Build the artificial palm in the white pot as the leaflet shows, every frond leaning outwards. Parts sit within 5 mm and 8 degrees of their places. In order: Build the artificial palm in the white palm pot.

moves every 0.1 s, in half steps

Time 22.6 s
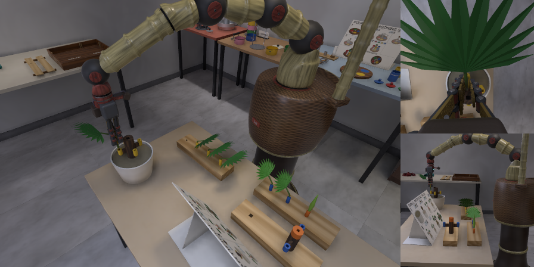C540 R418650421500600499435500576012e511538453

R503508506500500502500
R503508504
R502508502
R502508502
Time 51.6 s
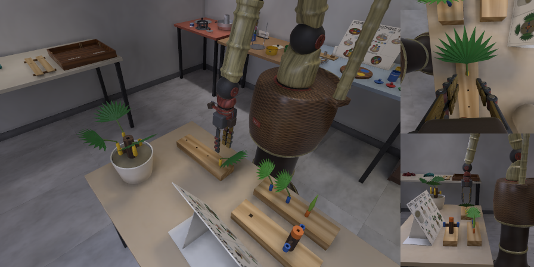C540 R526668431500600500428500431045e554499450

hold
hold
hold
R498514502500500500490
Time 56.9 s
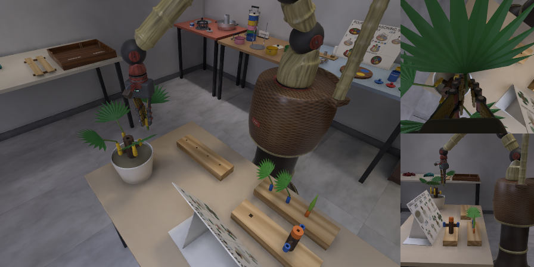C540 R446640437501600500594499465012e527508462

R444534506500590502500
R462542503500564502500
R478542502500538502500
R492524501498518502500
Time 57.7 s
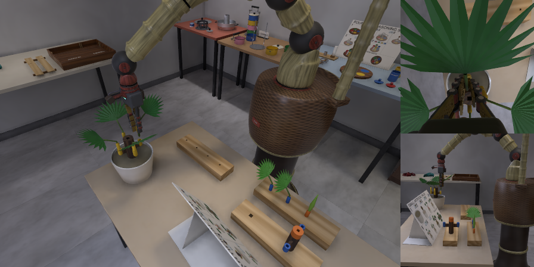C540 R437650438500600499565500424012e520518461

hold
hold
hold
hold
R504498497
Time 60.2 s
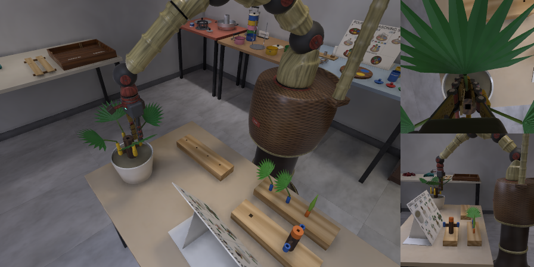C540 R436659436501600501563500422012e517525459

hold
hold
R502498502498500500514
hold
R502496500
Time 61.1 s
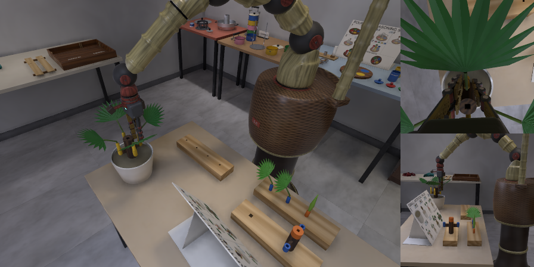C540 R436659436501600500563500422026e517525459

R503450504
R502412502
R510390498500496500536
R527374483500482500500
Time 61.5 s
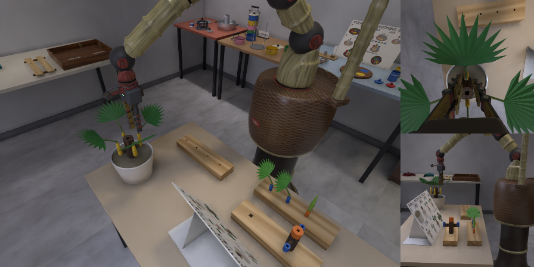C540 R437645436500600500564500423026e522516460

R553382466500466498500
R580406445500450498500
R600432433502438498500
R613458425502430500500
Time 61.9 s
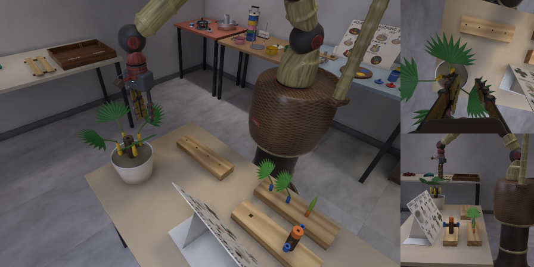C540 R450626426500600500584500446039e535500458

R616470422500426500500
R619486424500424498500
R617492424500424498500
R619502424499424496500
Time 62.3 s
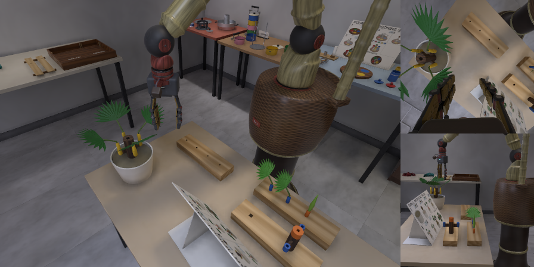C540 R476622408499600501600501501062e549491452

R618506422498424498500
R619512424498424498500
R619516424500426498500
R617518424500426498500
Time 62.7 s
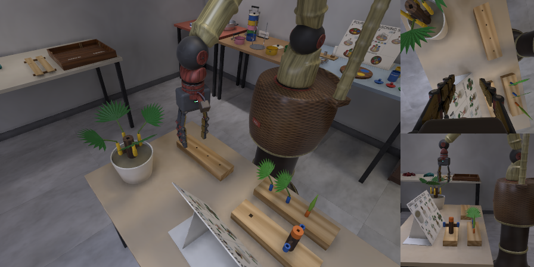C540 R499625392500600501587500550062e560488446

R614522423500426498500
R615526425498426498500
R615526425498426498500
R617530426498426498500
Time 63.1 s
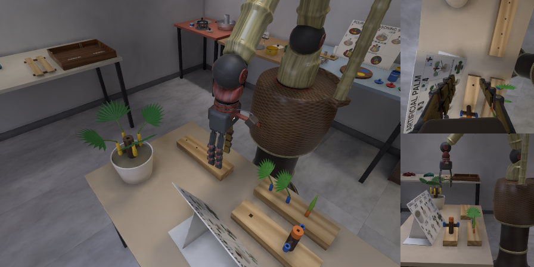C540 R521630376499600501551500586062e569488437

R617532426500426498500
R615536425500426498500
R613536425498426498500
R611540427498428498500
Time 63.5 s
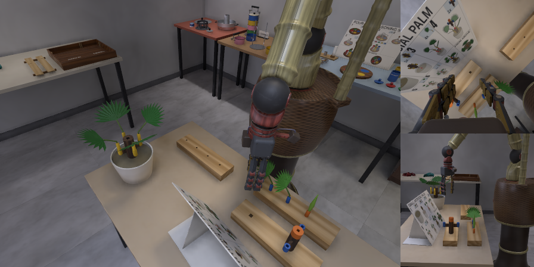C540 R543638361500600501502499600062e577492427

R611542427498428498500
R611546427498428498500
R611550427498430498500
R604554433498434498500
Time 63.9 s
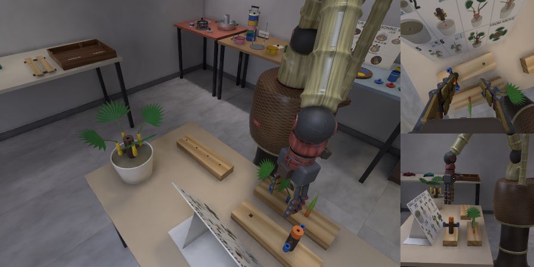C540 R565647346500600501455499589062e586499415

R593556439498440498500
R570550457498456498500
R544542474498472498500
R519524491
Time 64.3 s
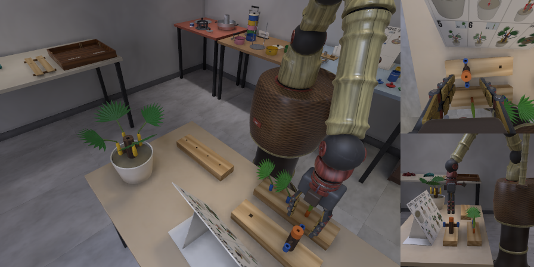C540 R576656337500600501433499575062e592508406

R506508499
hold
hold
hold
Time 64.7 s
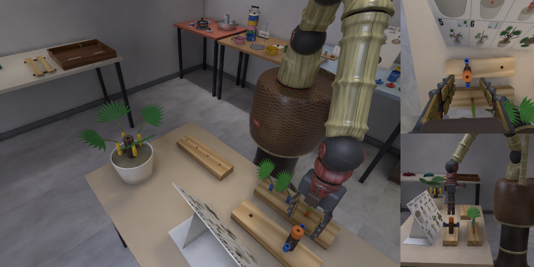C540 R577658337500600500432500574062e592509405

R500512500500500500490
R498530500
R496550501
R498558500
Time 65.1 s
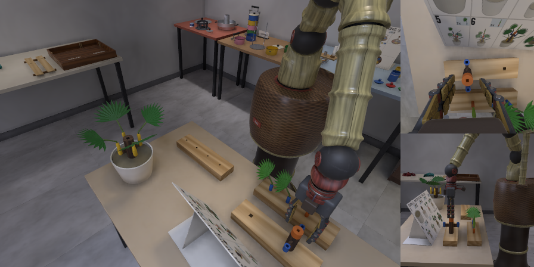C540 R576665337500600501432500574062e592513403

R500554502
R501540504
R501520504
hold
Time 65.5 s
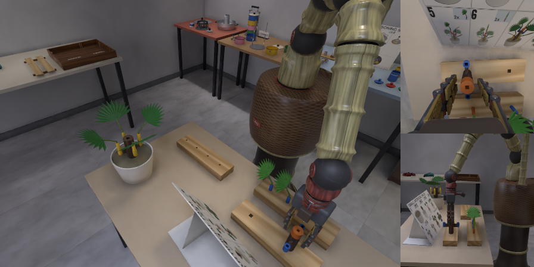C540 R576673337500600500432500574052e591519399

hold
R503496504500500500469
hold
hold
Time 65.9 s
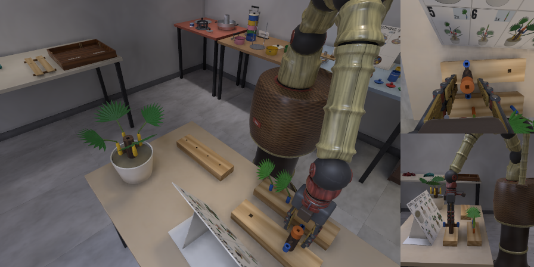C540 R577673337500600500432500574052e591519399

R500496502
hold
hold
hold
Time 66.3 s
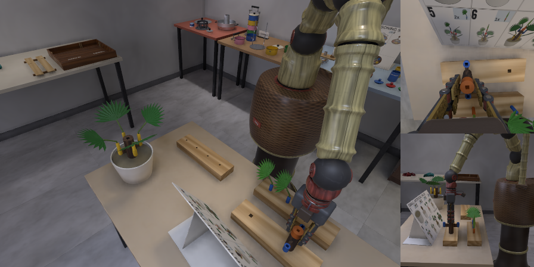C540 R577673337500600500432500574031e591519399

hold
hold
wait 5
R501496504
Re500500488
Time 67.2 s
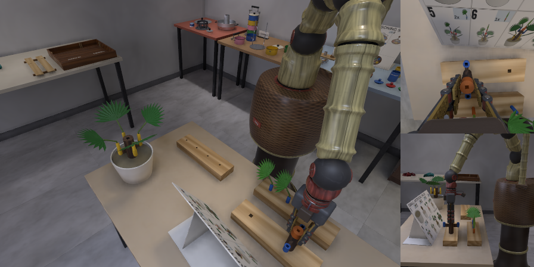C540 R577673337500600500432500574031e591519399

hold
R501496504
hold
hold
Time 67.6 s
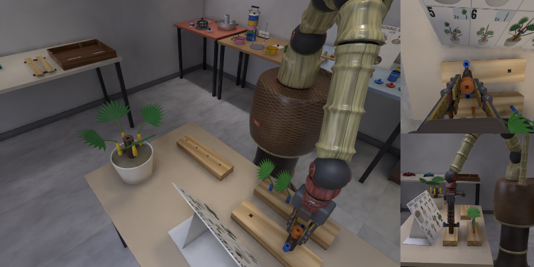C540 R577673337501600500432500574031e591518399

R501478504
R501456504
R497432505500502502500
R494420509500504500500
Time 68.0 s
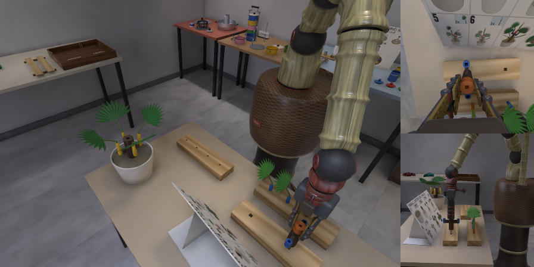C540 R576664337500600500433500574031e591514402

R477404518500508500500
R458392528500514500500
R438390539500520500500
R428396549500524500500
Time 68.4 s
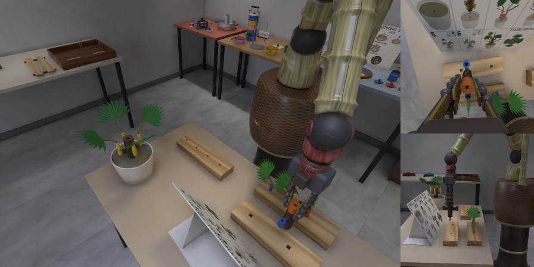C540 R567644343500600499441501581031e589500413

R419406557502526500500
R413412560502528500500
R407420561502530502500
R406424564502532502500
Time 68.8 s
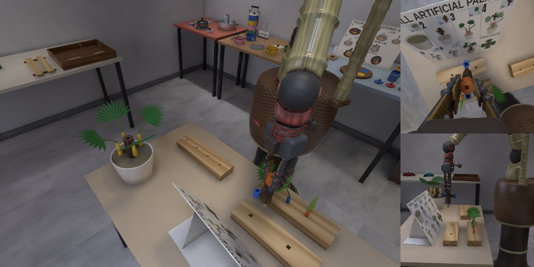C540 R550628355500600499458501591031e584489426

R404430566502532502500
R400434567500532500500
R398438567500532500500
R397440569502534502500
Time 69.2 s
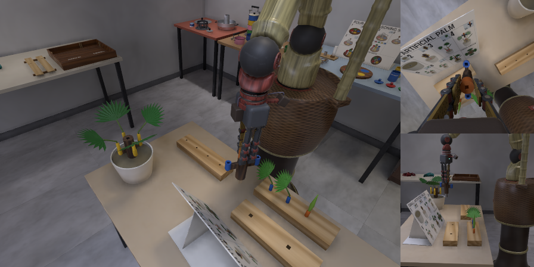C540 R530615368501600499479501598031e578483438

R395444570502534502500
R395448572500534502500
R393452572500534502500
R393454572502536502500
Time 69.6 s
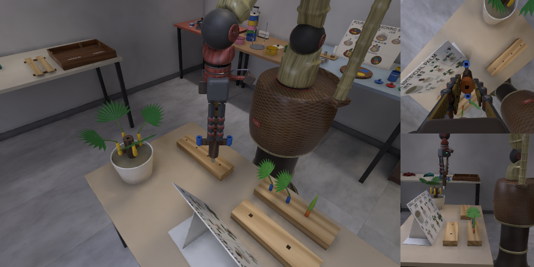C540 R509606382500600499502501600031e572480446

R393458572502536502500
R391462572500536502500
R389468575500536500500
R389470575500536500500
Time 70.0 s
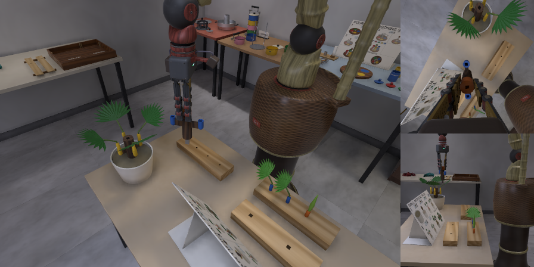C540 R488599397501600499527500596031e565480452

R389474575502536502500
R389480575502536502500
R389486575500536502500
R388492577500536502500
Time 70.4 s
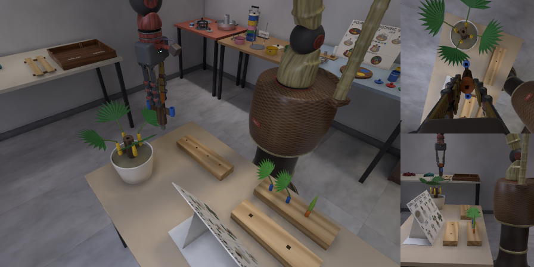C540 R465596411501600500550500587031e553484456

R390502577500536502500
R389512575500536502500
R395530572500534502500
R400548567500532502500
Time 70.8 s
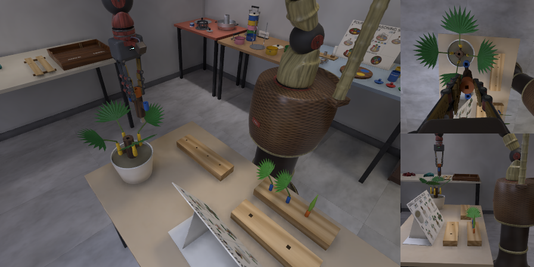C540 R444600426501600500569499572031e539493460

R420570555500526502500
R441584543500520502500
R468578524501512504500
R488556510
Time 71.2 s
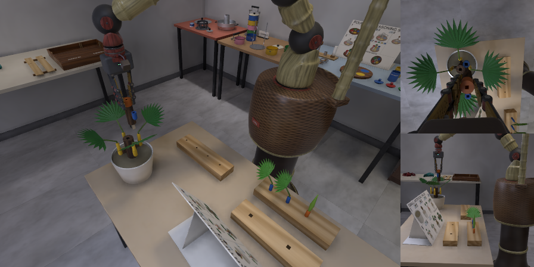C540 R433616434501600500578500563031e527505462

R502526500
R506508499
R504498499500500500500
hold
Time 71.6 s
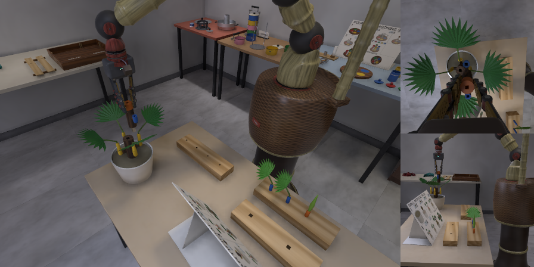C540 R433618434500600500578500563031e527506461

hold
R488502490
R476504482498498500500
R471514477
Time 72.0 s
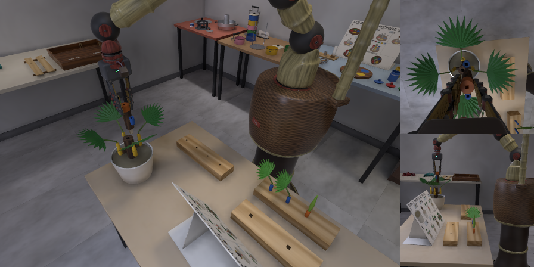C540 R430619431500600500577500563031e524509460

R476518482498498502500
R488512490498498502500
hold
hold
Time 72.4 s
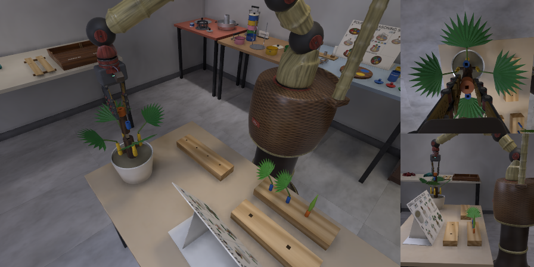C540 R427622429500600499577501564031e522513459

hold
R502498502
hold
hold
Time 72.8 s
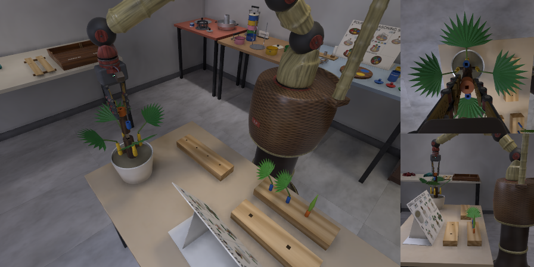C540 R427622429500600499577501564031e522513459

R502498500
hold
hold
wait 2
R502500502
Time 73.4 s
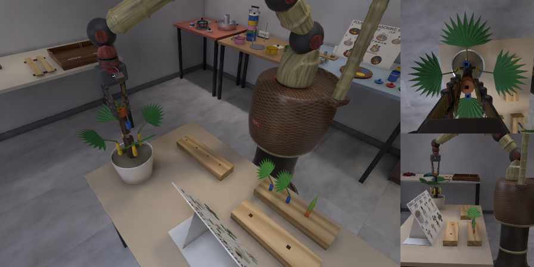C540 R427622429499600499577501564031e522513459

R502506502
R502510502
R502510502
R502508502
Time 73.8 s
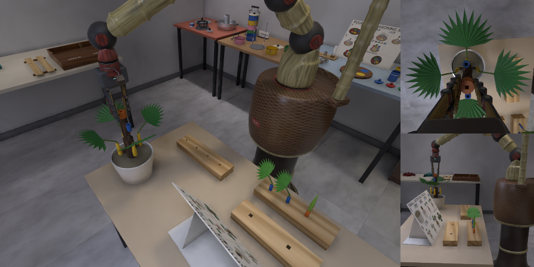C540 R427625429500600499577501564031e521514459

R502508502
R503508504
R503510504
R502508502
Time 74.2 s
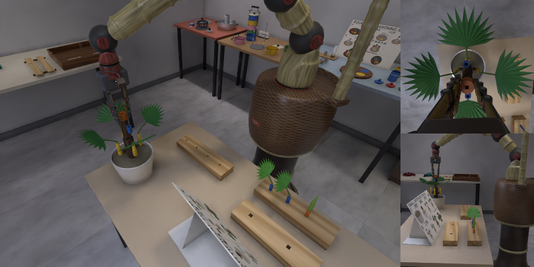C540 R427628429500600499577501564031e521515459

R502508502
R502508502
R502508502
R502508502
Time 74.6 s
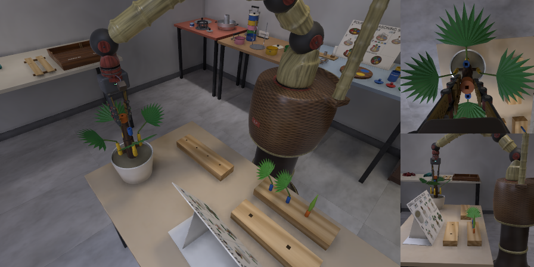C540 R427630429500600499577501564031e520516458

R502508502
hold
hold
R502500502500500500513
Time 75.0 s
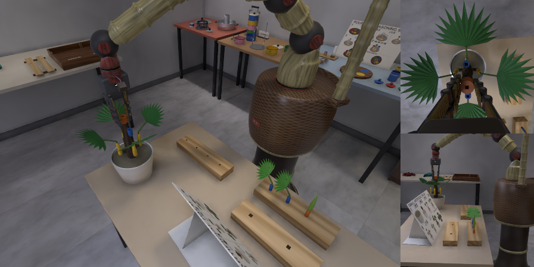C540 R427631429500600499577501564031e520517458

hold
R502498502
hold
hold
